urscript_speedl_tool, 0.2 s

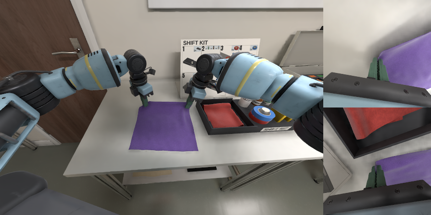R 126 352 392, -21 98 4, -5 3 -100, 2. L -82 352 406, 8 100 3, 65 -3 -76, 3. Base. Head 14 43. Camera 385, 0 68 73, 100 0 0

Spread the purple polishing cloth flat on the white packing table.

speedl(in_tool([0.010, -0.037, 0.051, -0.10, -0.01, 0.02]), a=5) # right
rq_move(218) # right
speedl(in_tool([0.027, -0.024, 0.077, 0.05, -0.27, -0.03]), a=5) # left
rq_move(158) # left
set_base([0.000, 0.000, 0.00])
set_head([0.00, 0.00])
